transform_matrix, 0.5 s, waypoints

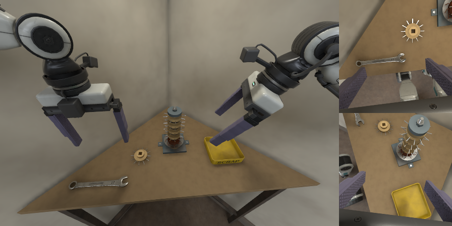R 408 -202 231, 22 38 -90, 87 -49 0, 128. L 412 153 216, 0 0 -100, -4 -100 0, 128. Base. Camera 154 -12 507, 77 -11 -64, -14 -99 0
right matrix: 0.445 0.869 0.215 0.408 0.784 -0.494 0.377 -0.202 0.434 0.001 -0.901 0.231; gripper: 0.128
left matrix: 0.999 -0.042 0.002 0.412 -0.042 -0.999 0.001 0.153 0.002 -0.001 -1.000 0.216; gripper: 0.128
base: 0.000 0.000 0.000

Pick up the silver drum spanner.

right matrix: 0.322 0.918 0.232 0.471 0.747 -0.397 0.533 -0.187 0.582 0.001 -0.813 0.236; gripper: 0.060
left matrix: 0.785 -0.620 0.001 0.400 -0.620 -0.785 0.000 0.180 0.001 -0.001 -1.000 0.163; gripper: 0.080
